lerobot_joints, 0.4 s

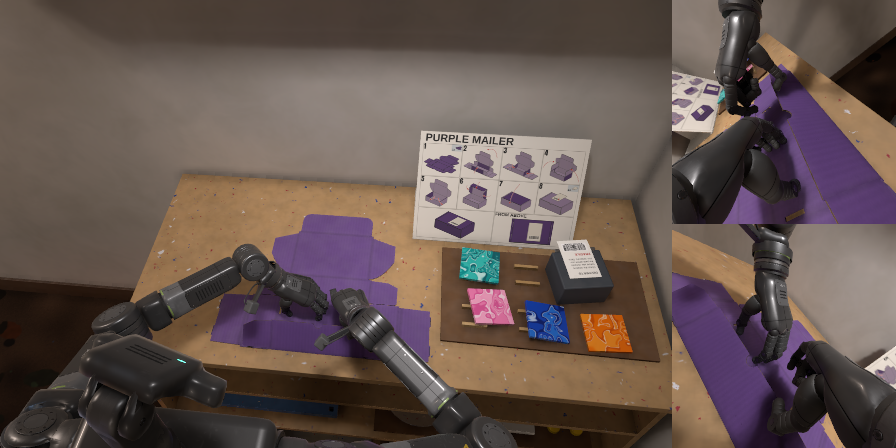R joints 32 51 -46 115 38 -52 26, 466 -177 54, 17 9 -98, 86 47 19, 29, tips 17 16 107, 16 77 107, 6 43 74, -10 41 66, -21 39 60. L joints 61 9 -69 66 82 -62 -45, 489 -75 17, 1 0 -100, 0 100 0, 57, tips 14 -12 124, 20 -84 125, 4 -85 125, -12 -86 122, -28 -88 109. Torso joints 321. Base. Camera -199 -300 1241, 62 11 -77, 12 -99 -5
{"right_j1.pos": 32.1, "right_j2.pos": 51.3, "right_j3.pos": -46.3, "right_j4.pos": 115.4, "right_j5.pos": 38.2, "right_j6.pos": -52.1, "right_j7.pos": 25.6, "right_grip.pos": 30, "right_thumb_x.pos": 16.8, "right_thumb_y.pos": 15.9, "right_thumb_z.pos": 106.9, "right_index_x.pos": 16.0, "right_index_y.pos": 77.0, "right_index_z.pos": 107.3, "right_middle_x.pos": 6.1, "right_middle_y.pos": 43.2, "right_middle_z.pos": 74.5, "right_ring_x.pos": -10.2, "right_ring_y.pos": 40.5, "right_ring_z.pos": 66.4, "right_little_x.pos": -21.0, "right_little_y.pos": 39.3, "right_little_z.pos": 59.7, "left_j1.pos": 60.7, "left_j2.pos": 9.2, "left_j3.pos": -69.4, "left_j4.pos": 66.1, "left_j5.pos": 81.5, "left_j6.pos": -61.8, "left_j7.pos": -44.9, "left_grip.pos": 60, "left_thumb_x.pos": 14.3, "left_thumb_y.pos": -12.3, "left_thumb_z.pos": 124.0, "left_index_x.pos": 20.4, "left_index_y.pos": -84.4, "left_index_z.pos": 125.1, "left_middle_x.pos": 3.6, "left_middle_y.pos": -84.6, "left_middle_z.pos": 124.8, "left_ring_x.pos": -12.4, "left_ring_y.pos": -86.1, "left_ring_z.pos": 121.6, "left_little_x.pos": -27.5, "left_little_y.pos": -88.0, "left_little_z.pos": 109.2, "t1.pos": 320.6, "forward.pos": 0.0, "left.pos": 0.0, "turn_left.pos": 0.0}

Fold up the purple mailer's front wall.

{"right_j1.pos": 31.1, "right_j2.pos": 55.0, "right_j3.pos": -41.5, "right_j4.pos": 127.1, "right_j5.pos": 33.2, "right_j6.pos": -64.0, "right_j7.pos": 42.4, "right_grip.pos": 29, "right_thumb_x.pos": 16.3, "right_thumb_y.pos": 16.6, "right_thumb_z.pos": 106.6, "right_index_x.pos": 16.3, "right_index_y.pos": 76.9, "right_index_z.pos": 108.1, "right_middle_x.pos": 6.1, "right_middle_y.pos": 43.2, "right_middle_z.pos": 74.5, "right_ring_x.pos": -10.3, "right_ring_y.pos": 40.5, "right_ring_z.pos": 66.5, "right_little_x.pos": -20.6, "right_little_y.pos": 39.4, "right_little_z.pos": 59.7, "left_j1.pos": 60.2, "left_j2.pos": 9.1, "left_j3.pos": -69.9, "left_j4.pos": 65.5, "left_j5.pos": 81.4, "left_j6.pos": -61.8, "left_j7.pos": -45.5, "left_grip.pos": 61, "left_thumb_x.pos": 15.3, "left_thumb_y.pos": -10.4, "left_thumb_z.pos": 124.1, "left_index_x.pos": 21.4, "left_index_y.pos": -84.4, "left_index_z.pos": 125.1, "left_middle_x.pos": 3.6, "left_middle_y.pos": -84.6, "left_middle_z.pos": 125.8, "left_ring_x.pos": -12.4, "left_ring_y.pos": -86.3, "left_ring_z.pos": 121.6, "left_little_x.pos": -27.8, "left_little_y.pos": -87.4, "left_little_z.pos": 109.0, "t1.pos": 320.2, "forward.pos": 0.1, "left.pos": 0.1, "turn_left.pos": 0.0}
